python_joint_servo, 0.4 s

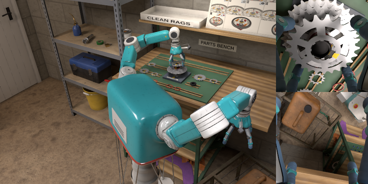R joints 21 140 -7 127 -42 73 115, 294 -383 1002, 0 0 -100, 0 100 0, 126, tips 0 -73 123, 72 0 123, 0 72 123, -72 0 123. L joints 83 82 -58 96 -75 97 -46, 479 377 981, 7 -9 -99, 13 -99 10, 95, tips 0 56 123, 54 0 123, 0 -53 123, -55 0 123. Torso joints 325. Base. Camera -417 -983 1824, 33 77 -55, 90 -44 -7
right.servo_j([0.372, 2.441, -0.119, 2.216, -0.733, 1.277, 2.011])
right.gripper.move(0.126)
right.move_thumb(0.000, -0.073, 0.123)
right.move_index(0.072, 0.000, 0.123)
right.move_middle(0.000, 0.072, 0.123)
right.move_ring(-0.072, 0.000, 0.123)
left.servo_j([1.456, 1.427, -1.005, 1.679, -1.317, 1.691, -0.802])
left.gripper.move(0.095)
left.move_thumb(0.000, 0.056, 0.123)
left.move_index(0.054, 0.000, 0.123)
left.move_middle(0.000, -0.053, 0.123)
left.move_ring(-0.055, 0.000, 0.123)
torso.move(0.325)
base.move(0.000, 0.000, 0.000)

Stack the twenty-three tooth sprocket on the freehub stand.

left.servo_j([1.433, 1.445, -1.005, 1.689, -1.320, 1.673, -0.817])
left.gripper.move(0.080)
left.move_thumb(0.000, 0.055, 0.124)
left.move_index(0.050, 0.000, 0.123)
left.move_middle(0.000, -0.050, 0.124)
left.move_ring(-0.052, 0.000, 0.123)
